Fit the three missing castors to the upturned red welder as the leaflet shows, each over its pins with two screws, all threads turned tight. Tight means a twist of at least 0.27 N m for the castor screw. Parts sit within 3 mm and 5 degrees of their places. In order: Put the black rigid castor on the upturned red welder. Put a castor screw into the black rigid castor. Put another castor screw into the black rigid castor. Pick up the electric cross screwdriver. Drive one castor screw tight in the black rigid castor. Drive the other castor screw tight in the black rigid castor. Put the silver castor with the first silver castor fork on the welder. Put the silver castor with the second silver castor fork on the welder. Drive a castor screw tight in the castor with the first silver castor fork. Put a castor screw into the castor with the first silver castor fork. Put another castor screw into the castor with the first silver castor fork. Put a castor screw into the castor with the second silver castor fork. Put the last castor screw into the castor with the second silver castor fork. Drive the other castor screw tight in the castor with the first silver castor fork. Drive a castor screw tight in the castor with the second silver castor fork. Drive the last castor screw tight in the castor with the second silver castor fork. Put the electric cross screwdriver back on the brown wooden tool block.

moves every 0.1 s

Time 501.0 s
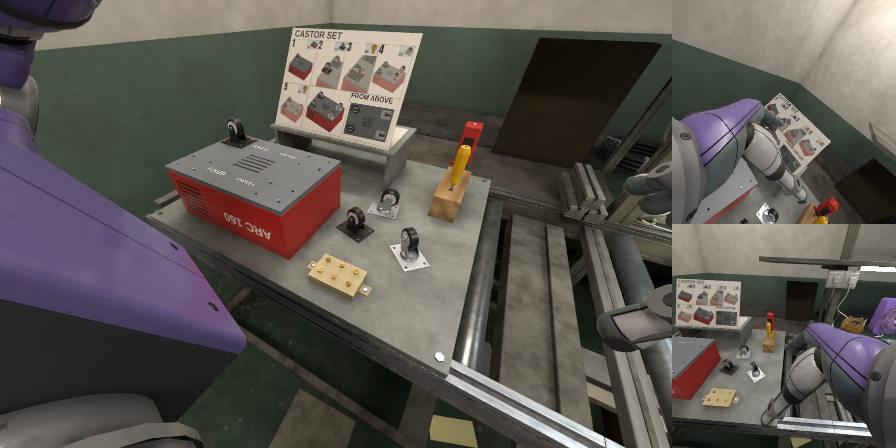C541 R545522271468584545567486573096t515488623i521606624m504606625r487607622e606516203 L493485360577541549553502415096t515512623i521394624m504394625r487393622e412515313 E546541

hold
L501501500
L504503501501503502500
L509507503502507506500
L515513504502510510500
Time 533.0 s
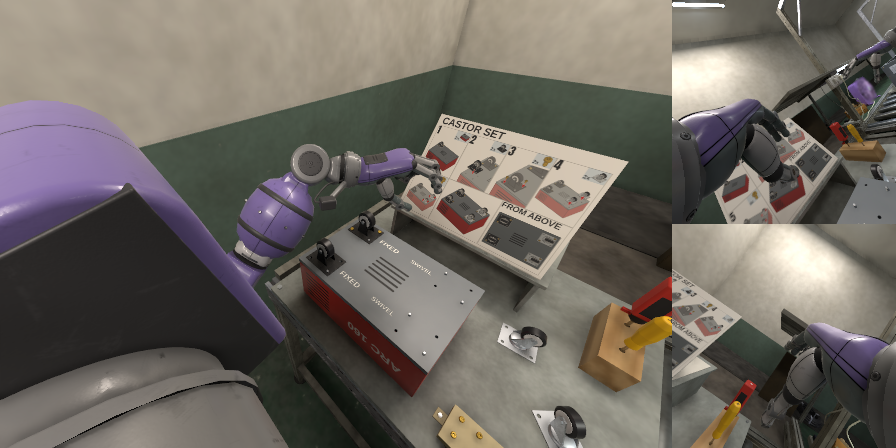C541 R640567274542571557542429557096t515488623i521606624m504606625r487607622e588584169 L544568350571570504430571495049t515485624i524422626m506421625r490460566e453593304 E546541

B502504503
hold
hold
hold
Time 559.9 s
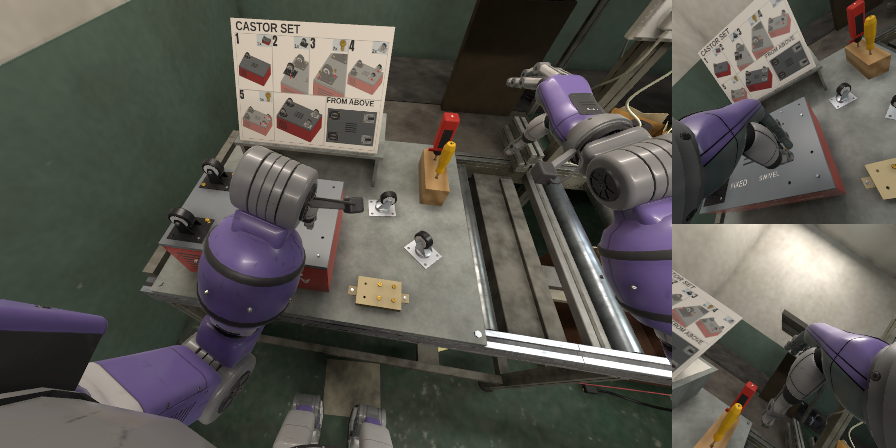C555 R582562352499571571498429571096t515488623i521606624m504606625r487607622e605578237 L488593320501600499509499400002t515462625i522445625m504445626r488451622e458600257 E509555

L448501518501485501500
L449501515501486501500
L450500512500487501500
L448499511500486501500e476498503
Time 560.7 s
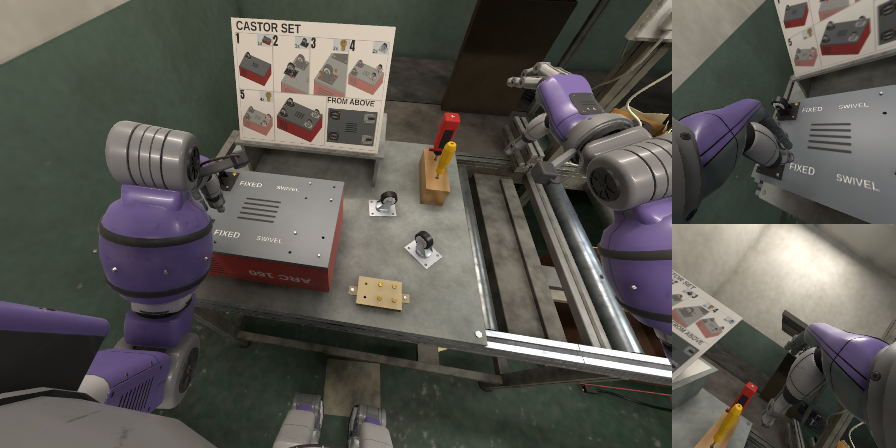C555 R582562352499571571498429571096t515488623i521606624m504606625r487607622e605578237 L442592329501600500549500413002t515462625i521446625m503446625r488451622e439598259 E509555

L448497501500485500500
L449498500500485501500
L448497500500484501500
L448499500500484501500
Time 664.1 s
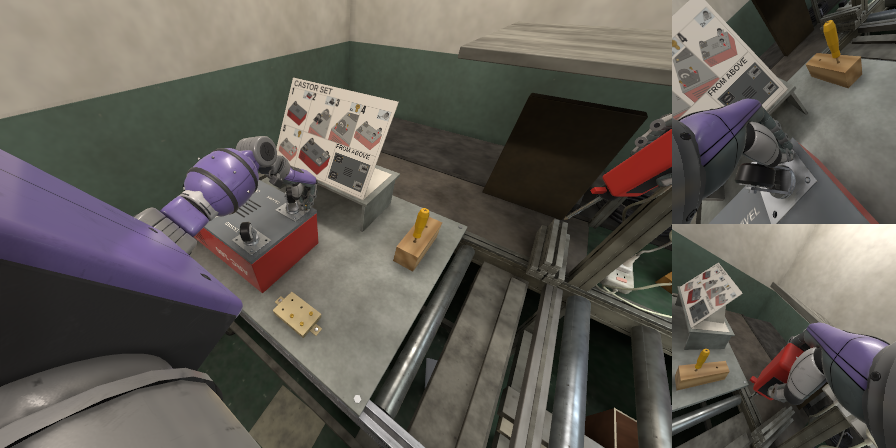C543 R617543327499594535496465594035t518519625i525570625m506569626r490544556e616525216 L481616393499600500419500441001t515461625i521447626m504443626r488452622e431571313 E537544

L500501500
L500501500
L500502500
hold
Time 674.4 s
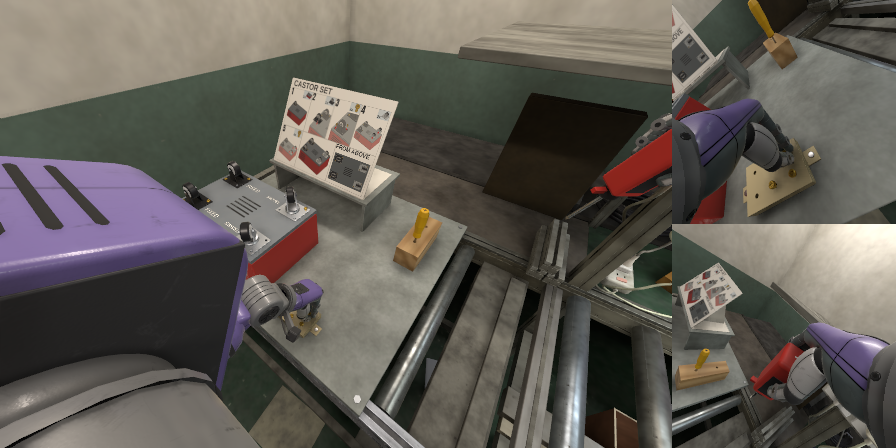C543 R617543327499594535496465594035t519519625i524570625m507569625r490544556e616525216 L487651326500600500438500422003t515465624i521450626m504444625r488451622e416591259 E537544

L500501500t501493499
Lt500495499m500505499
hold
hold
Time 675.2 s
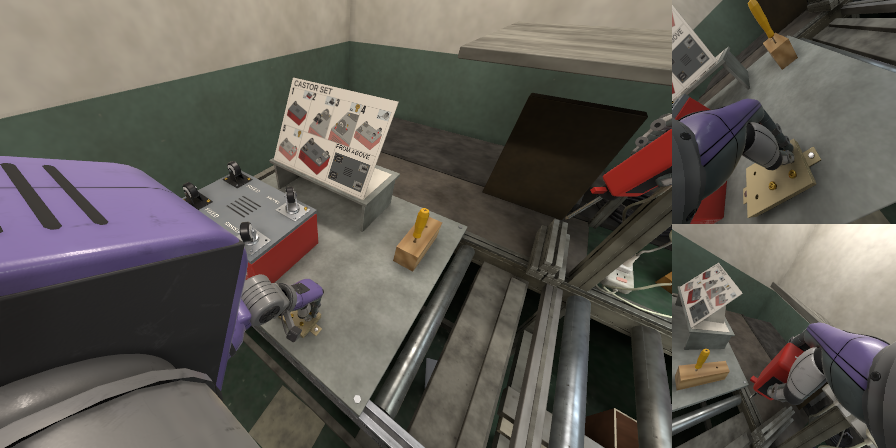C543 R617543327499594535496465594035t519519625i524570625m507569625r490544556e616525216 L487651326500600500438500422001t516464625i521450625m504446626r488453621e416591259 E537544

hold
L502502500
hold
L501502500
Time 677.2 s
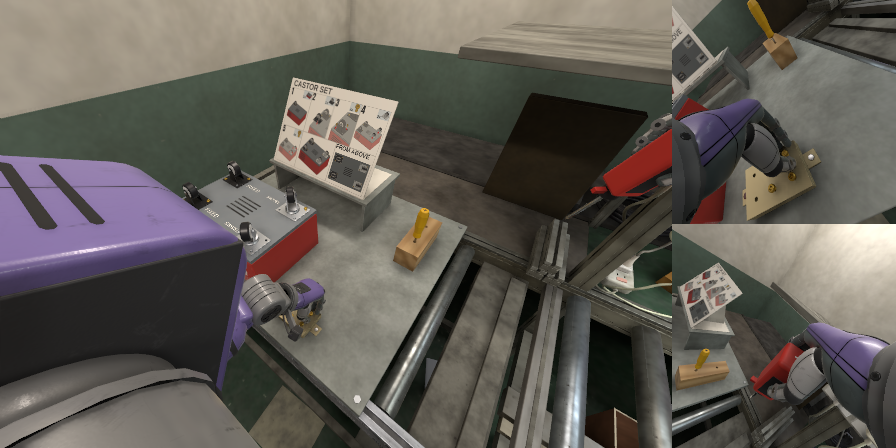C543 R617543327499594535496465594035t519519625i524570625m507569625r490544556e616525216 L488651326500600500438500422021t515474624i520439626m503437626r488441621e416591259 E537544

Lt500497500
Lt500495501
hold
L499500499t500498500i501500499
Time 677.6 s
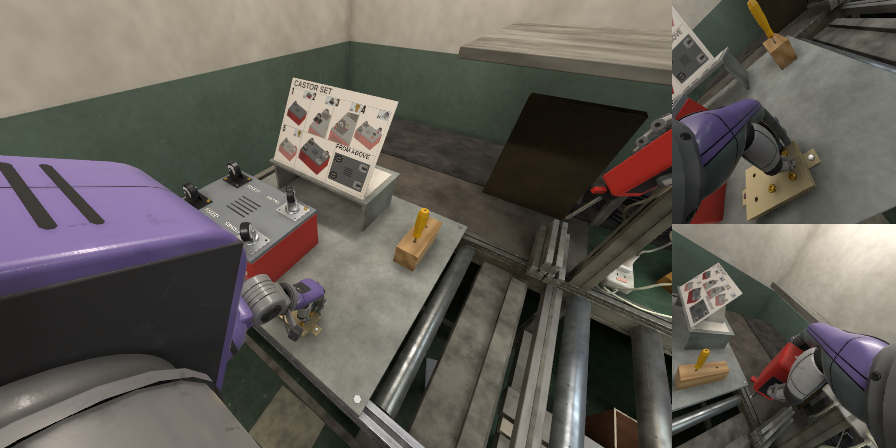C543 R617543327499594535496465594035t519519625i524570625m507569625r490544556e616525216 L488651327500600500438500422019t515471625i520436626m503437626r488436622e416591259 E537544

L498500499
L498499499
L498499499
hold
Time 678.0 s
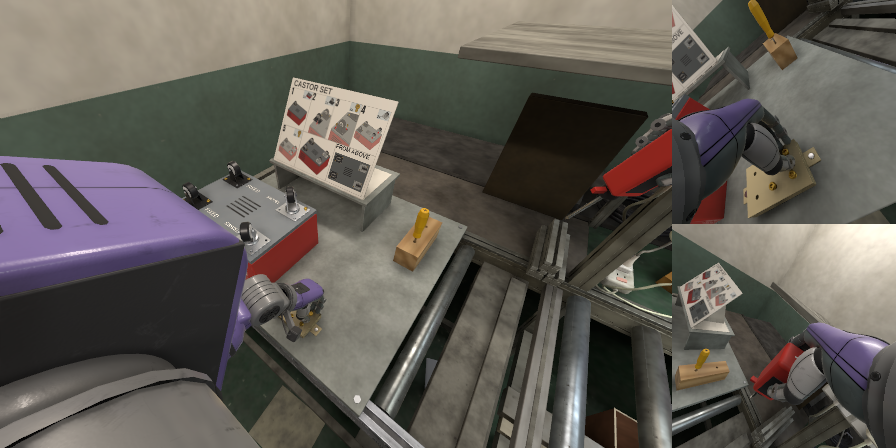C543 R617543327499594535496465594035t519519625i524570625m507569625r490544556e616525216 L487651326500600500438500422018t515470624i521437625m503437626r488436622e416591259 E537544

hold
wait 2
L499501500
L499502500
Rt501541484i498481494m498481492 L500502500
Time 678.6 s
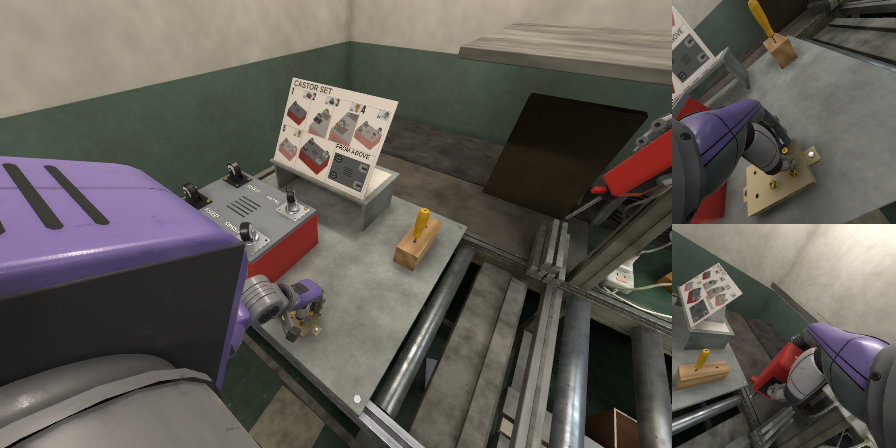C543 R617543327499594535496465594035t519519625i524570625m507569625r490544556e616525216 L487651326500600500438500422018t515470624i521437625m504437626r488436622e416591259 E537544

L500500500
hold
Lm501500499
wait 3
Lt500499500r500502500
Lt500495500i500504500m500504500r500506500
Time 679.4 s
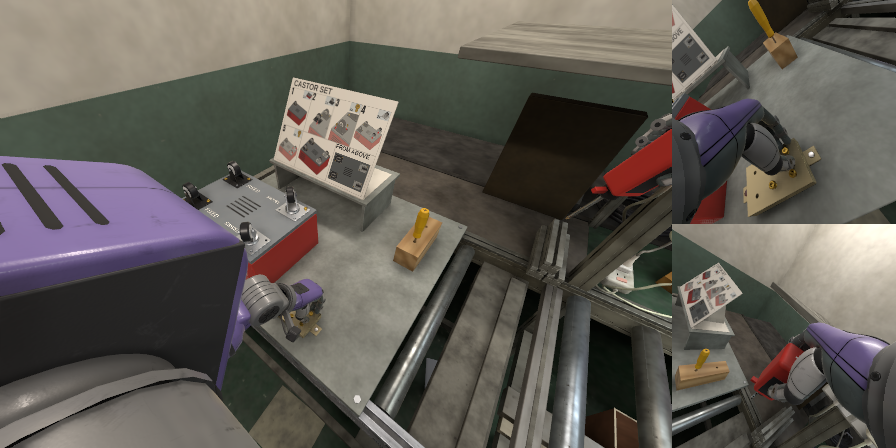C543 R617543327499594535496465594035t518520625i524571625m505569625r490544556e616525216 L487651326500600500438500422018t515470624i521437625m504437625r488437622e416591259 E537544

hold
Lt500495500i500504500r500506500
Lt500496500i500504500m500504500r500506500
Lt500496500i500504500r500506500
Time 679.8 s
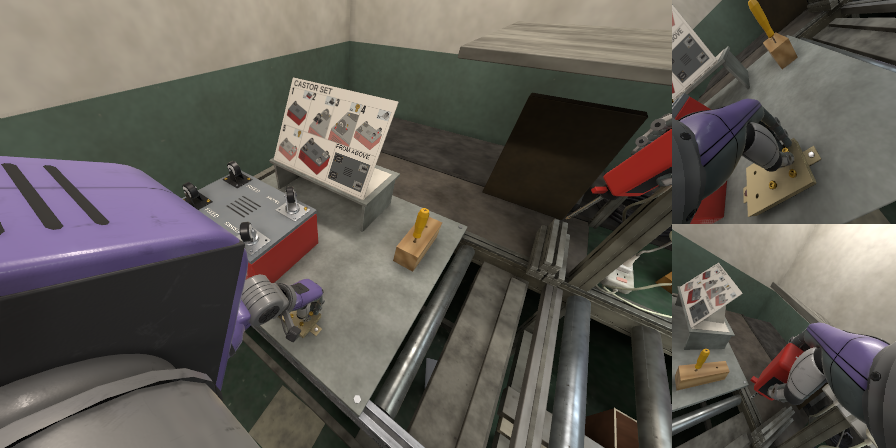C543 R617543327499594535496465594035t518520625i524571625m505569625r490544556e616525216 L487651326500600500438500422008t515464624i521441625m504442625r487444622e416591259 E537544

Lt500496500i500504500m500504500r500505499
Lt499500500i500504500m500502500
Lt500498499i499500500m499500500r500501500
L500501499t500494498i499501499r500499500
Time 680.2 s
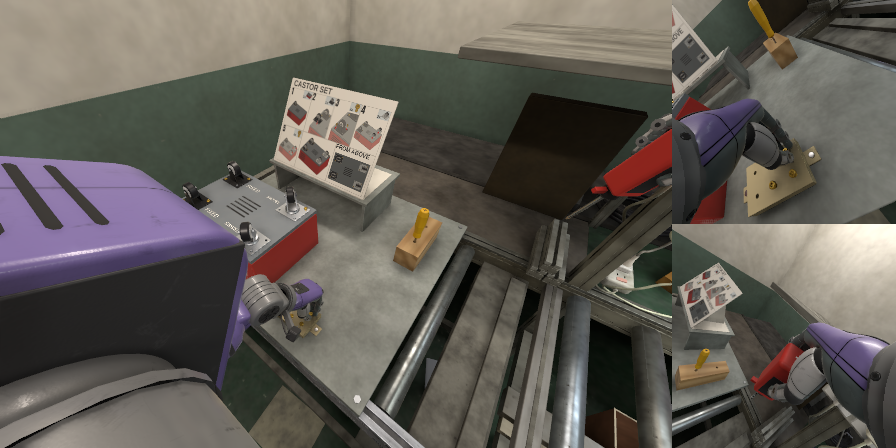C543 R617543327499594535496465594035t518520625i524571625m505569625r490544556e616525216 L487651326500600500438500422005t515464625i521444626m504444625r487449621e416591259 E537544

hold
L500501500i500503499m500502499r500501500
Lt500496499m501503499r500501500
L500502500
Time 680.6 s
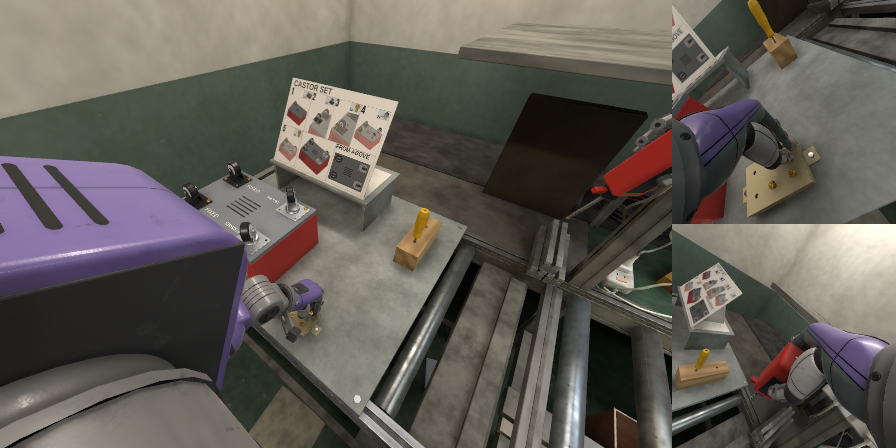C543 R617543327499594535496465594035t518520625i524571625m505569625r490544556e616525216 L487651326500600500438500422003t515461624i521444625m504443625r487449622e416591259 E537544

hold
hold
L500492500
L499483501500499500500
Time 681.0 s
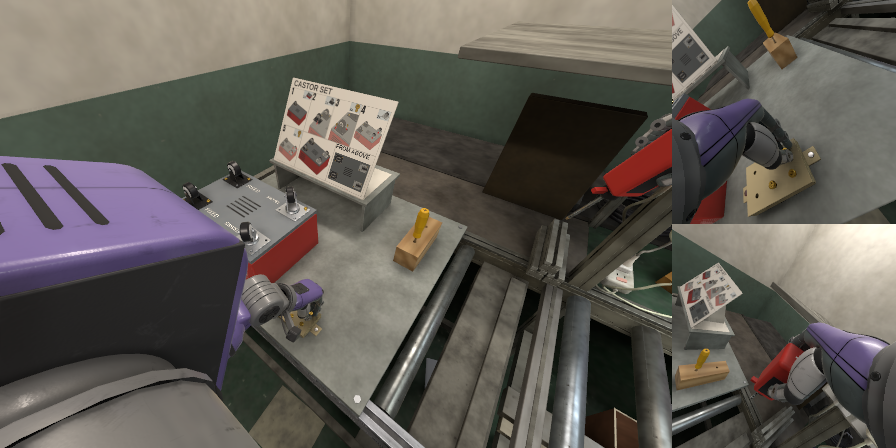C543 R617543327499594535496465594035t518520625i524571625m505569625r490544556e616525216 L487650326500600500438500422003t515462624i521444625m504443625r487449621e415591259 E537544

L497473507500497500500
L494468513500494500500
L490465523500490500500
L487464531500487500500
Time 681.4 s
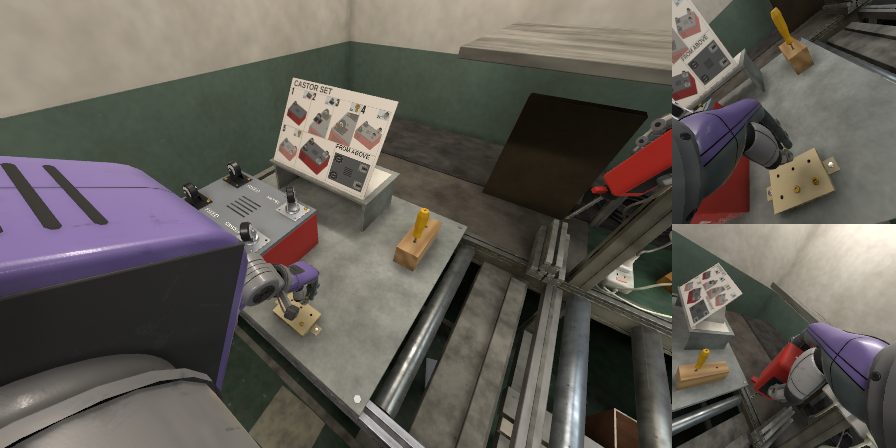C543 R617543327499594535496465594035t518520625i524571625m505569625r490544556e616525216 L484637332500600500446500416003t515462624i521444625m504443625r487449621e414589262 E537544

L486463534500486500500
L485464533500486500500
L485464534500486500500
L485465535500486501500
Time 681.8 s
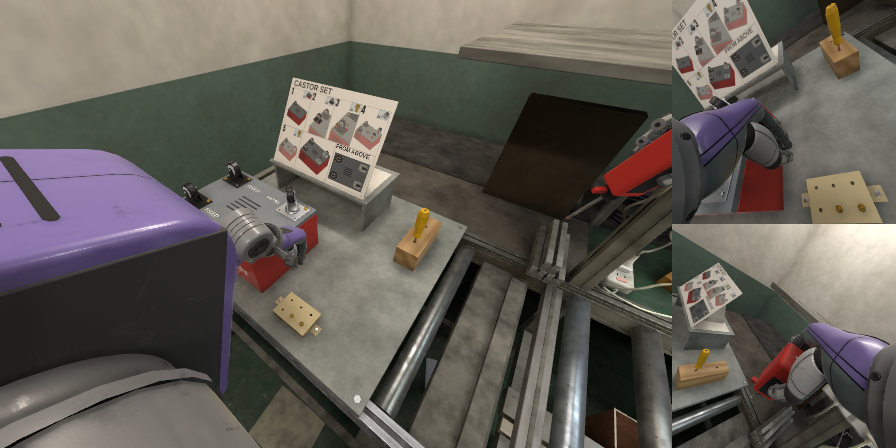C543 R617543327499594535496465594035t518520625i524571625m505569625r490544556e616525216 L478621347501600500465500406003t515462624i521444625m504443625r487449621e416589273 E537544

L484467536500485501500
L483470538500485500500
L482472541500485500500
L482476541500486501500
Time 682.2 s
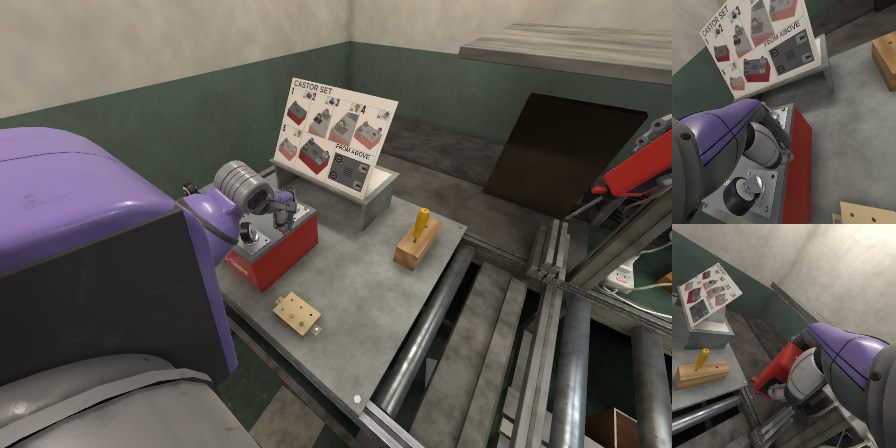C543 R617543327499594535496465594035t518520625i524571625m505569625r490544556e616525216 L470607364501600499486499401003t515462624i521444625m504443625r487449621e420586287 E537544

Rt500541484i498480494 L481478543500486501500
L481481544500486500500
L481483544501485500500
L481488544501486501500
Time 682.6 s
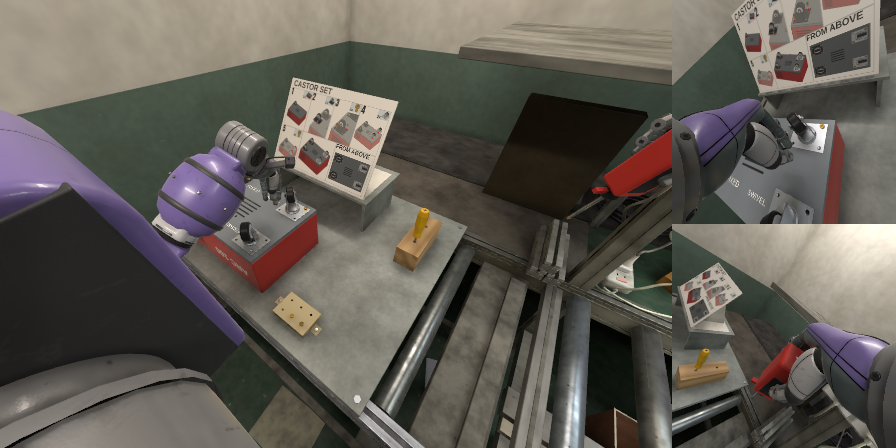C543 R617543327499594535496465594035t516520624i524570625m505570625r490544556e616525216 L462599383501600499509499400003t515462624i521444625m504443625r487449621e425580301 E537544

L485506533501490501500
L490525522501493501500
L498533510
L504533503501499500500
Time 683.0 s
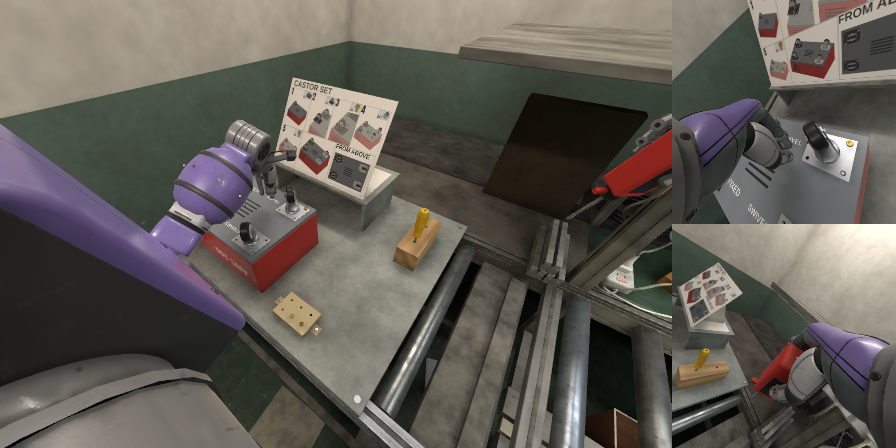C543 R617543327499594535496465594035t516520624i524570625m505570625r490544556e616525216 L458606394500600499520499402003t515462624i521444625m504443625r487449621e430579306 E537544

Rt503541484m501481492 L507528500
L508521499
L505510500
hold
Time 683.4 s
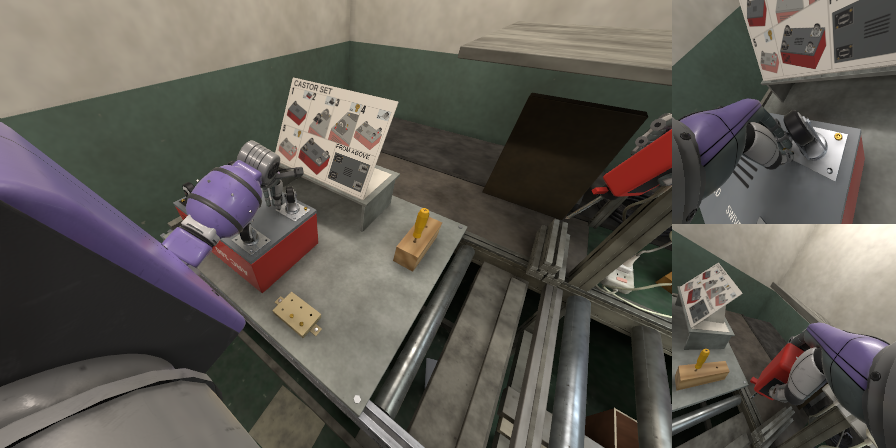C543 R617543327499594535496465594035t516520624i524570625m507570625r490544556e616525216 L460615394500600499520499402003t515462624i521444625m504443625r487449621e432582304 E537544

hold
hold
Rt504541484i497480494
hold
hold
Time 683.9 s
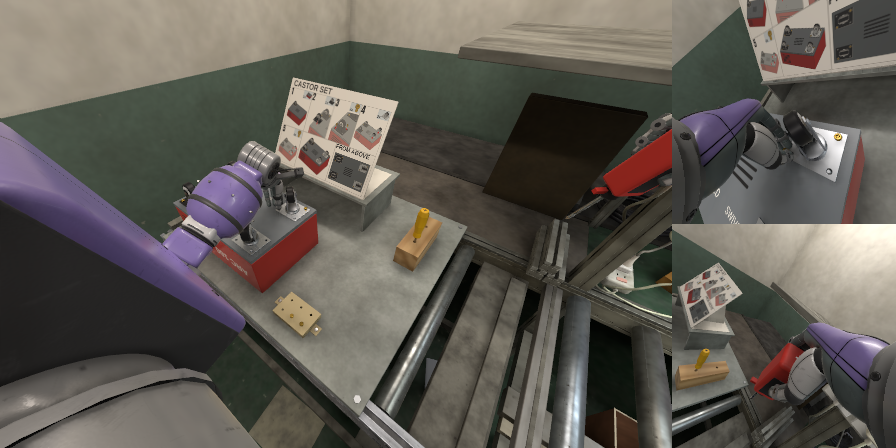C543 R617543327499594535496465594035t517520624i524570625m507570625r490544556e616525216 L461615394500600499520499402003t515462624i521444625m504443625r487449621e433582304 E537544

L500501499t501495499m500504498
L501502499
Rt505541484 L502502500i500503499
L501502500t500494498
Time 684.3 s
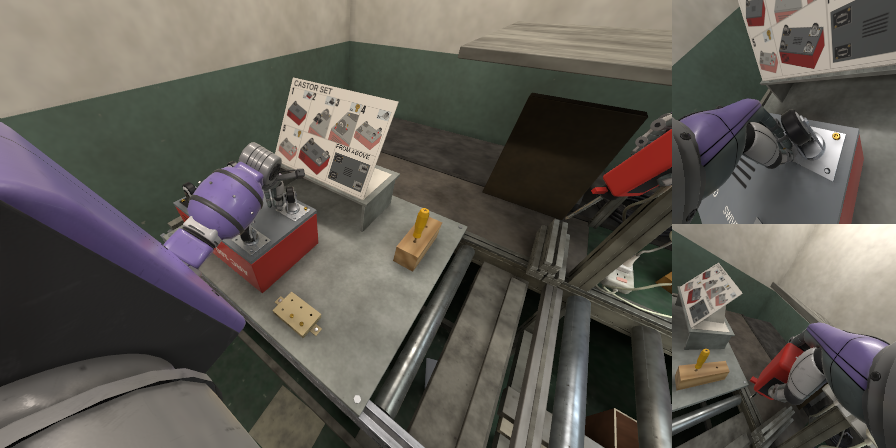C543 R617543327499594535496465594035t518520625i524570625m507570625r490544556e616525216 L461616394500600499520499402002t516462625i521445625m504444625r487449621e433583304 E537544

hold
L500501499
L500501500
L500502500
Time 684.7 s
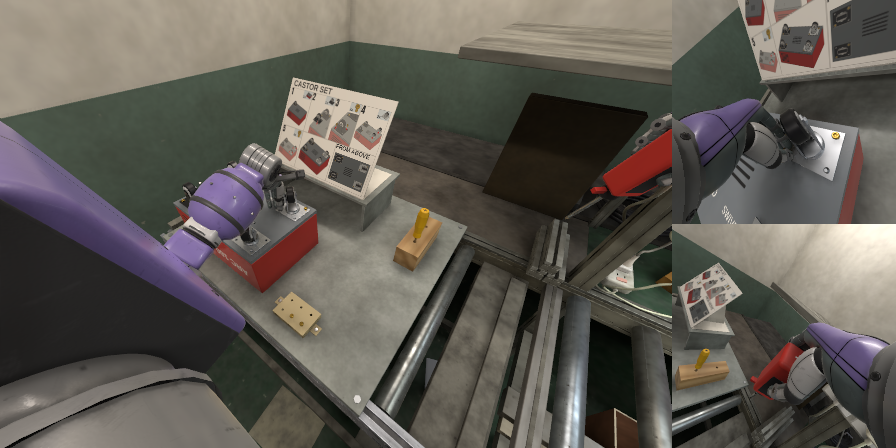C543 R617543327499594535496465594035t519520625i524571625m507570625r490544556e616525216 L461616394500600499520499402002t516461624i521445625m504444625r487449621e433583303 E537544

hold
L500501500
L500502500
hold
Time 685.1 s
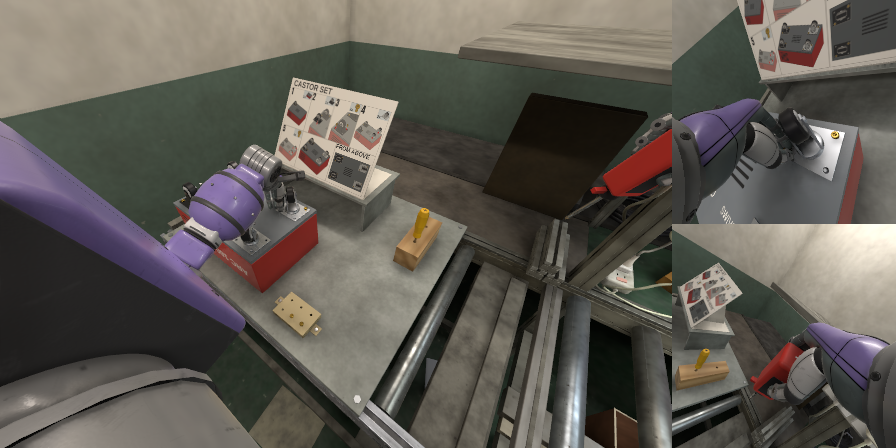C543 R617543327499594535496465594035t519520625i524571625m507570625r490544556e616525216 L461617394500600499520499402002t516461624i521445625m504444625r487449621e433583303 E537544

L500502499
hold
L500502500
L500500500t499495498
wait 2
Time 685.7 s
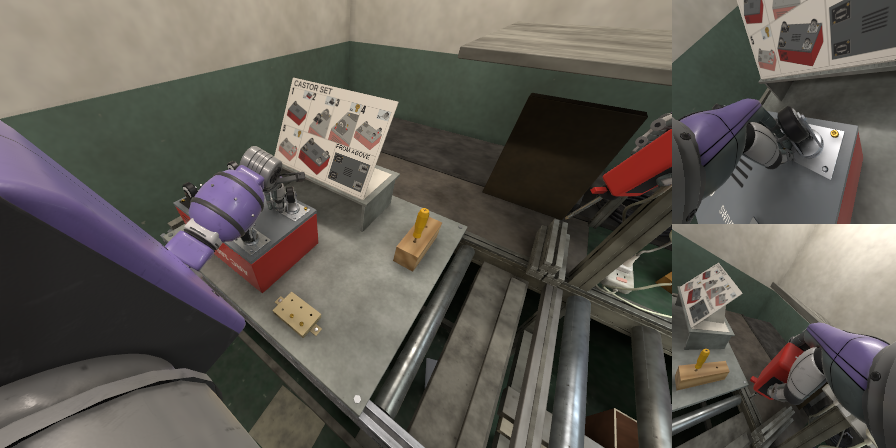C543 R617543327499594535496465594035t519520625i524571625m507570625r490544556e616525216 L461617394500600499520499402002t516461624i521445625m504444625r487449621e433583303 E537544

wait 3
Lt499497499i500501500m500503499
Lt500499500m500501500
Lt500501500i500499500m500499500r500499500
Lt500501500i500498500m500498500r500498500
Lt500502500i500498500m500498500r500497500
Lt500503500i500497500m500498500r500497500
Lt500506500i500494500m500495500r500493500
Lr500491500
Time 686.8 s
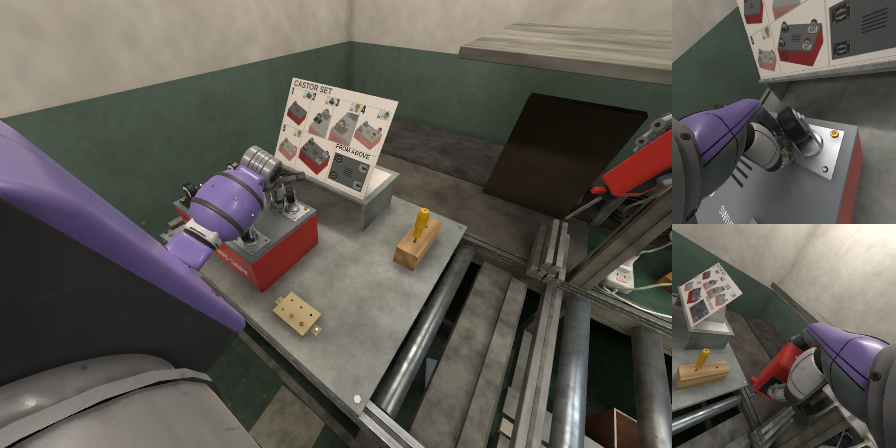C543 R617543327499594535496465594035t519520625i524571625m507570625r490544556e616525216 L461617394500600499520499402010t516465624i522441625m504440625r487445621e433583303 E537544

Lr500492500
Lt499502500
L499498500
L499490500
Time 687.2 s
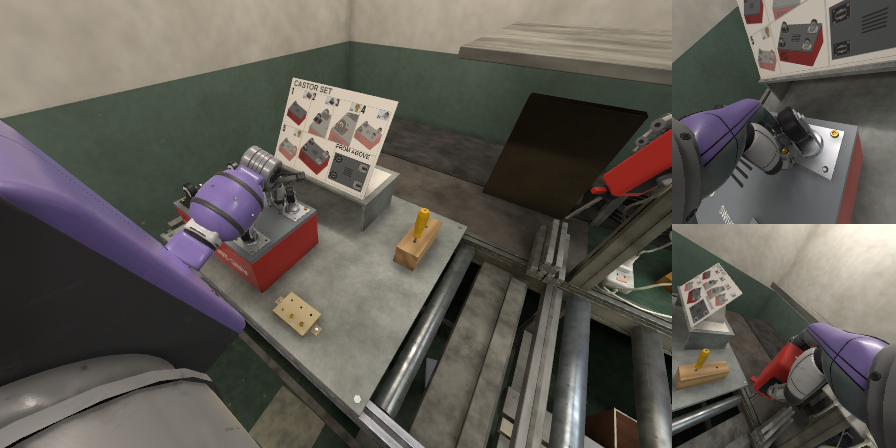C543 R617543327499594535496465594035t519520625i524571625m507570625r490544556e616525216 L461617394500600499520499402017t515469624i522438625m504437625r487437621e433583303 E537544

L497480500
L492469499
L491461498500501500500
L498458493500503500500
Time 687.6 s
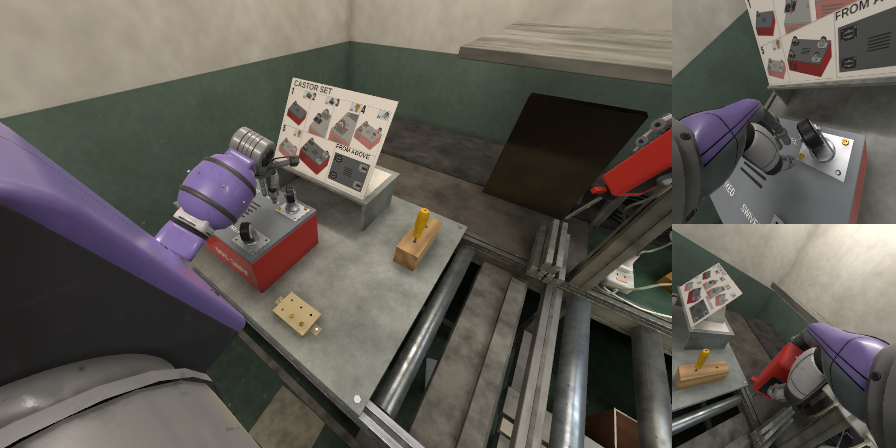C543 R617543327499594535496465594035t519520625i524571625m507570625r490544556e616525216 L459605393500600500520500402017t515469624i522437625m504437625r487437621e430580305 E537544

L508461486500505500500
L519474473499509500500
L527486462499513500500
L530492458500515500500
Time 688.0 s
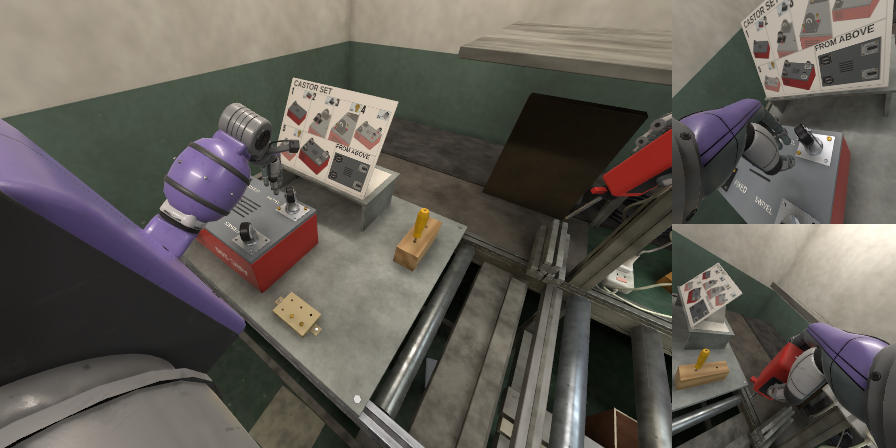C543 R617543327499594535496465594035t519520625i524571625m507570625r490544556e616525216 L466592382500600500507500400017t515469624i522437625m504437625r487437621e427579304 E537544

L531493458499516500500
L532493459499516500500
L533493460499516499500
L535493461499517499500
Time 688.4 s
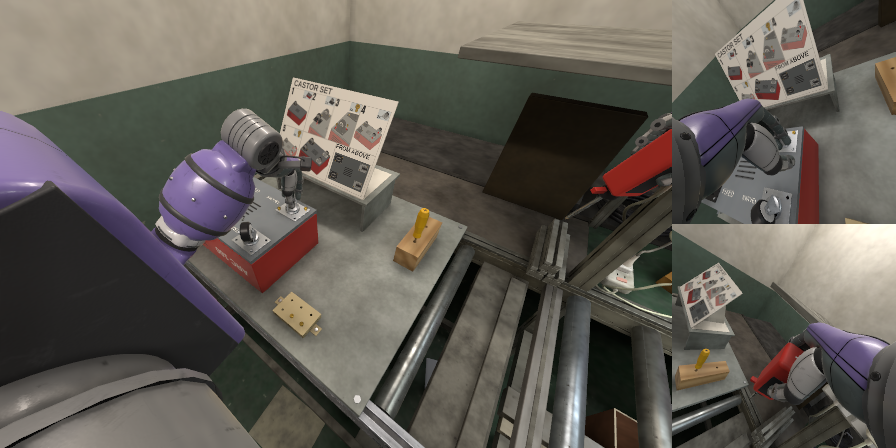C543 R617543327499594535496465594035t519520625i524571625m507570625r490544556e616525216 L480589364500600500482500402017t515469624i522437625m504437625r487437621e427582300 E537544

L537493463499517500500
L540492464499517500500
L541492467499517499500e512498512
L542493469499517499500e509490517
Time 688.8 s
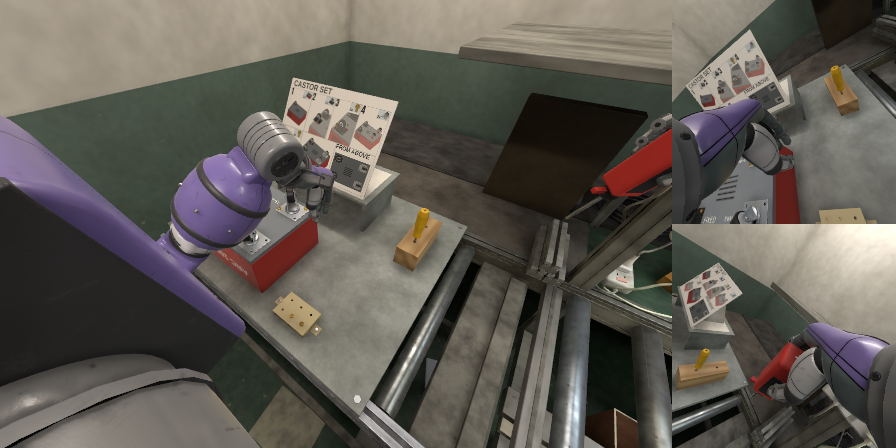C543 R617543327499594535496465594035t519520625i524571625m507570625r490544556e616525216 L496585348500600500458500409017t515469624i522437625m504437625r487437621e431582303 E537544

L543493468499516500500e509485521
L541496469500515499500e516490518
L541500468499515499500e525501512
L541503466499514499500
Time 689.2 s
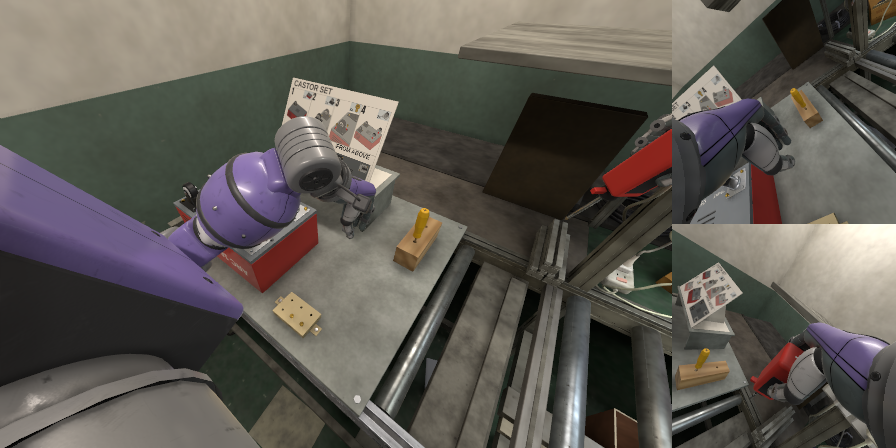C543 R617543327499594534496466594035t519520625i524571625m507570625r490544556e616525216 L515584334499600500438499422017t515469624i522437625m504437625r487437621e438579311 E537544

L540503465500513499500
L537508463500513500500
Rt504541484 L534511462500513500500
L533513461499512499500
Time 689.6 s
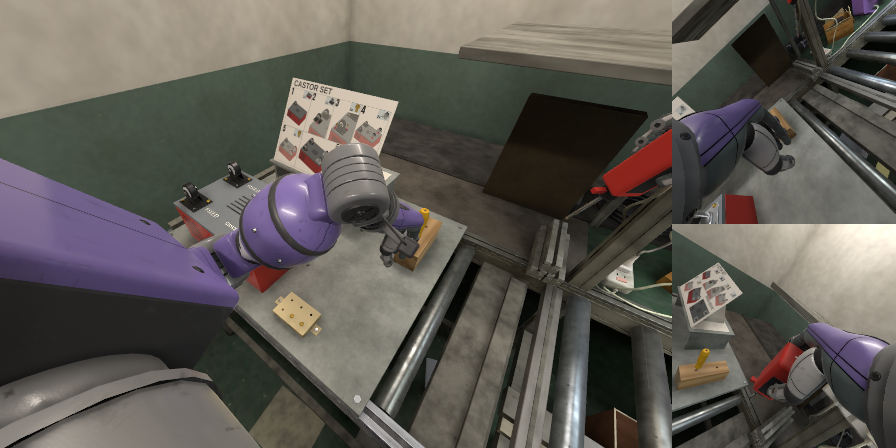C543 R617543327499594535496465594035t519520625i524571625m507570625r490544556e616525216 L531587318499600501424500435017t515469624i522437625m504437625r487437621e453583311 E537544

L530515460499512499500
L527515459500512500500
L525515457500512500500
L524516455500512499500
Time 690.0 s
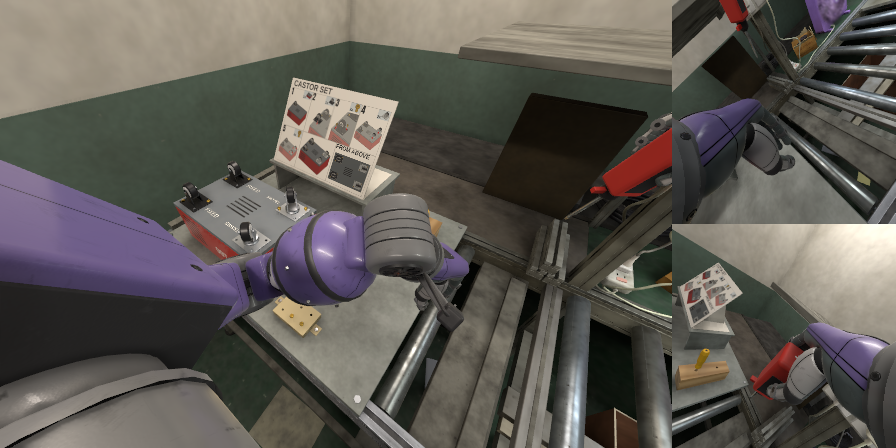C543 R617543327499594535496465594035t520520625i524571625m507569625r490544556e616525216 L543594300499600500413499450017t515469624i522437625m504437625r487437621e464589306 E537544

L522515454499512499500
L519513453499512500500
L517513451500513500500
L515512452500514499500
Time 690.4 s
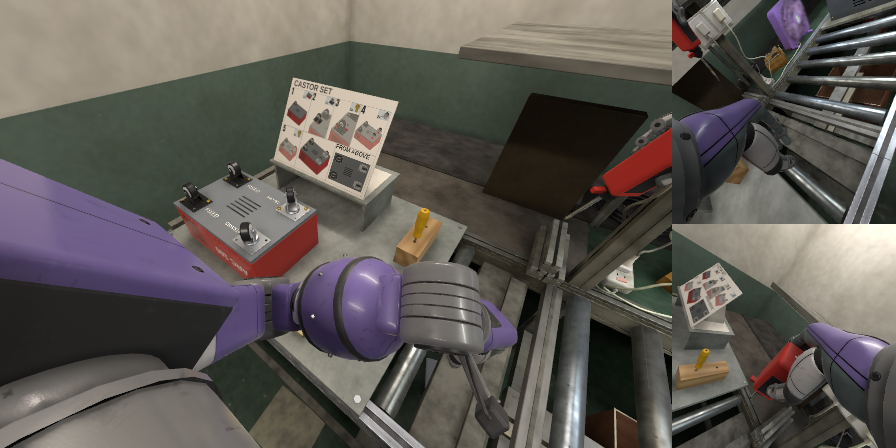C543 R617543327499594535496465594035t520520625i524571625m507569625r490544556e616525216 L552600279499600500406500467017t515469624i522437625m504437625r487437621e473594299 E537544

L514512452500515499500
L513511450499515500500
L511510451499515500500
L511510454500515500500
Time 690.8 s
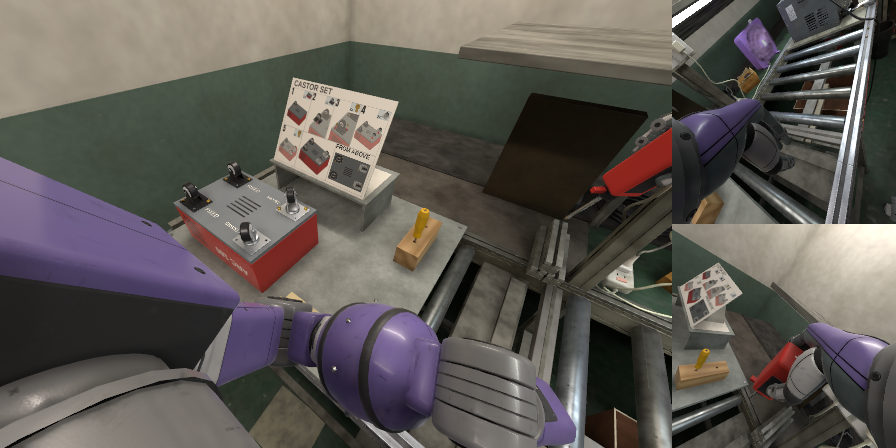C543 R617543327499594535496465594035t520520625i524571625m507569625r490544556e616525216 L558605258500600500401500490017t515469624i522437625m504437625r487437621e481597291 E537544

L511509459500515500500
L512508466499513500500e516500491
L512507473499510499500e514499493
L511506480500507499500e510499494
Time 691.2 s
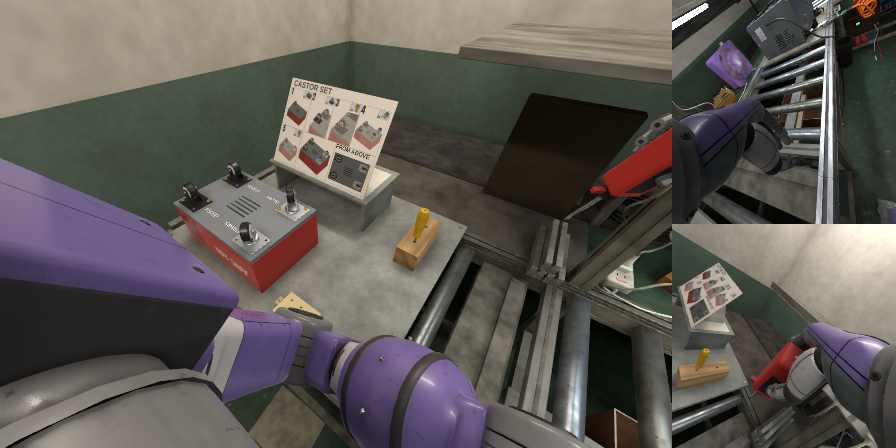C543 R617543327499594535496465594035t520520625i524571625m507569625r490544556e616525216 L563609242500600500400500509017t515469624i522437625m504437625r487437621e488597286 E537544

L508504486500505500500
L504502493
Rt501541484m498482493
hold
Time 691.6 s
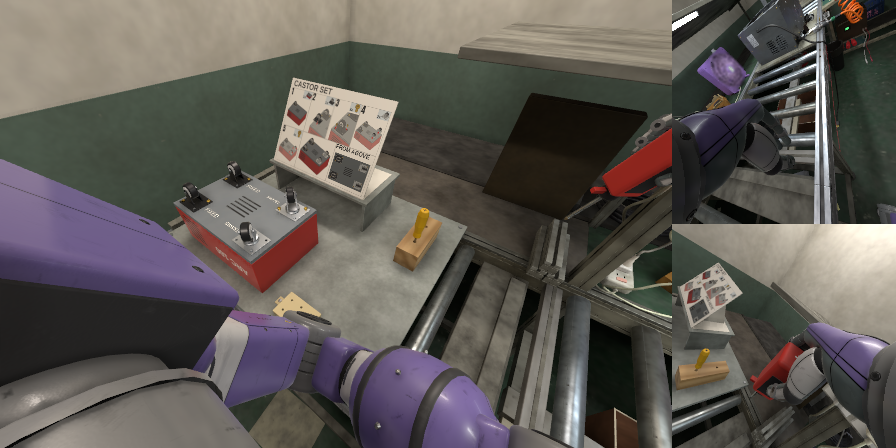C543 R617543327499594535496465594035t520520625i524571625m506569625r490544556e616525216 L565610238500600501401500513017t515469624i522437625m504437625r487437621e490597284 E537544

hold
hold
B501502502
B501506505
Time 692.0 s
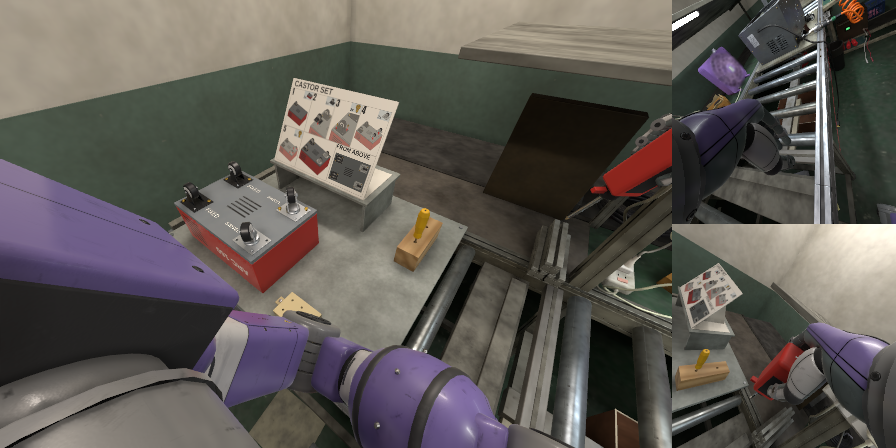C543 R617543327498594535496465594035t519520625i524571625m505569625r490544556e616525216 L565610239500600501401500513017t515469624i522437625m504437625r487437621e490597285 E537544

B502510509
B503514512
B504517515
B505520518
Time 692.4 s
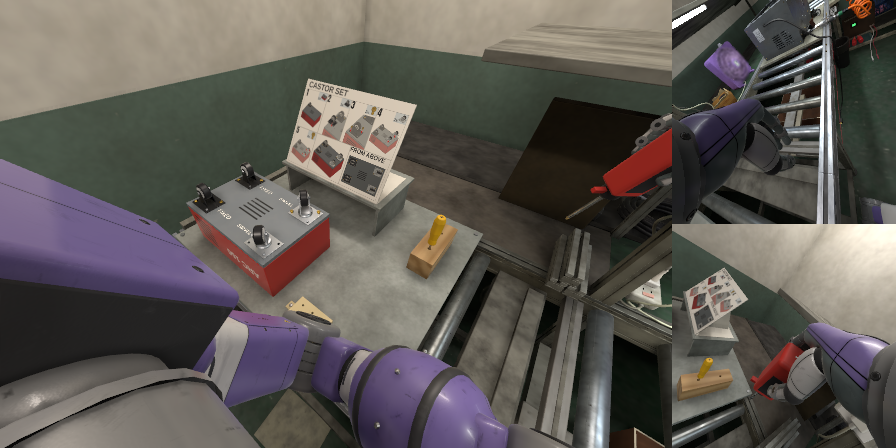C543 R617543327499594535496465594035t519520625i524571625m505569625r490544556e617525215 L565610239500600500401500513017t515469624i522437625m504437625r487437621e491597284 E537544

B506524522
B506527524
B506530526
B507532528
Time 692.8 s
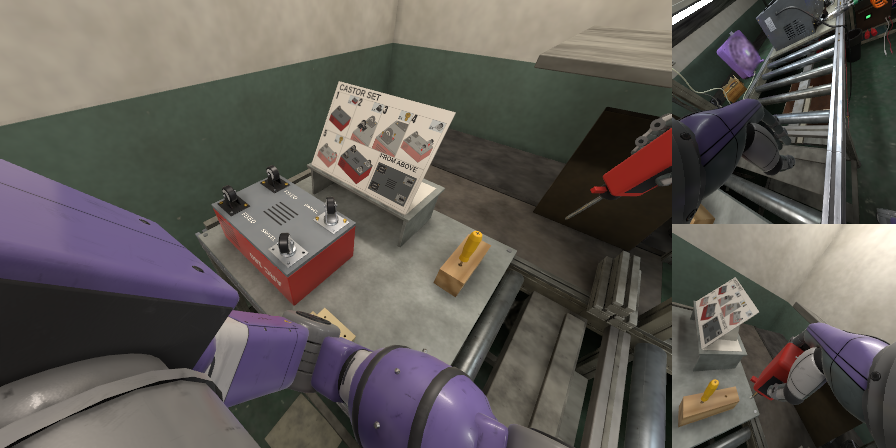C543 R617543327499594535496465594035t519520625i524571625m505569625r490544556e617525213 L565610239500600500401500513017t515469624i522437625m504437625r487437621e492597283 E537544

L500500499 B508533530
B508535531
B508536532
Rt501541484i498480494 B508537533
